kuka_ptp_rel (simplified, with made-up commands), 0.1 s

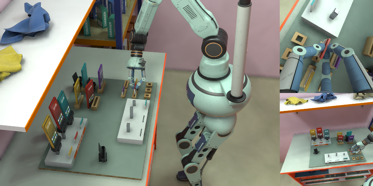R joints 21 28 128 64 46 -64, 380 18 76, 14 61 -78, 97 -23 0, 0, tips 0 -11 145, 4 2 146, -5 2 145. Torso joints 306. Base. Camera 514 1472 1231, -9 -77 -63, -99 11 0

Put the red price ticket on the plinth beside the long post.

PTP_REL {A1 -2.41, A2 -2.15, A3 1.78, A4 1.96, A5 -0.94, A6 0.42}
GRIP(38.6)
